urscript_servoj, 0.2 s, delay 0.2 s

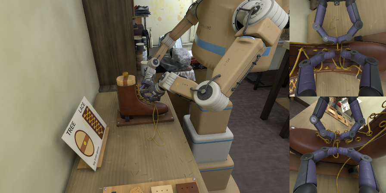R joints 39 30 -83 68 -11 30 94, 397 -40 114, 20 93 -31, 86 -2 50, 0, tips 0 -8 131, 0 7 132. L joints 36 20 -72 96 -25 -42 99, 392 -15 121, 43 -54 -72, -86 -1 -51, 11, tips 0 14 130, 0 -14 131. Torso joints 668. Base. Camera 447 828 642, -4 -86 -51, -100 8 -5
servoj([0.6831, 0.5198, -1.4501, 1.1862, -0.1857, 0.5211, 1.6398]) # right
rq_move(255) # right
set_thumb([0.000, -0.008, 0.131]) # right
set_index([0.000, 0.007, 0.132]) # right
servoj([0.6246, 0.3541, -1.2634, 1.6728, -0.4308, -0.7353, 1.7326]) # left
rq_move(232) # left
set_thumb([0.000, 0.014, 0.130]) # left
set_index([0.000, -0.014, 0.131]) # left
set_torso([0.668])
set_base([0.000, 0.000, 0.0000])

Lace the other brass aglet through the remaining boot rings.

servoj([0.6955, 0.5077, -1.4798, 1.2212, -0.1533, 0.4763, 1.6684]) # right
set_thumb([0.000, 0.003, 0.123]) # right
set_index([0.000, -0.010, 0.120]) # right
servoj([0.6241, 0.3534, -1.2625, 1.6759, -0.4313, -0.7406, 1.7350]) # left
set_base([0.000, 0.000, -0.0002])
